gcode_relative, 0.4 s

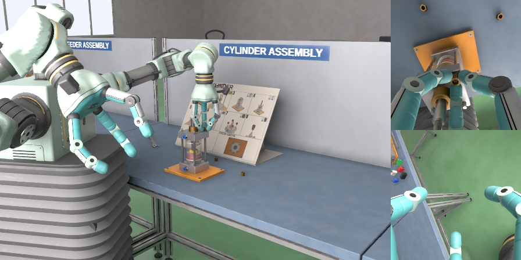R 445 -481 307, 65 -11 -75, -74 13 -66, 86, tips 0 -51 147, 45 25 147, -45 25 147. L 442 268 164, 0 0 -100, 96 -28 0, 10, tips 0 13 147, 11 -7 147, -12 -6 147. Base. Camera 695 -1114 504, -20 95 -24, 98 20 -2

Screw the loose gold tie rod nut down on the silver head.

T1 G91 G1 X0.0 Y0.0 Z0.0 A0.0 B0.0 C0.0 S86.4
T2 G91 G1 X0.0 Y0.2 Z12.2 A0.2 B0.1 C28.8 S2.5
T2 M100 (thumb) 0.0 -1.1 0.2
T2 M100 (index) -2.2 1.8 -0.8
T2 M100 (middle) 1.5 0.0 -0.8
